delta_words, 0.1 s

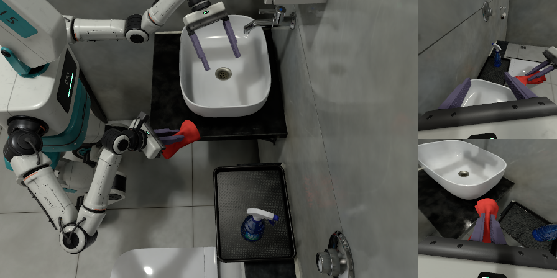R -123 1044 571, 60 67 43, 58 0 -81, 15. L 29 865 747, 37 62 -70, -88 0 -47, 100. Camera 1912, -1 88 47, 100 2 0

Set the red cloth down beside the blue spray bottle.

R left 1 up 5 near 21 cw 3 close 7 L right 0 tipaway 0
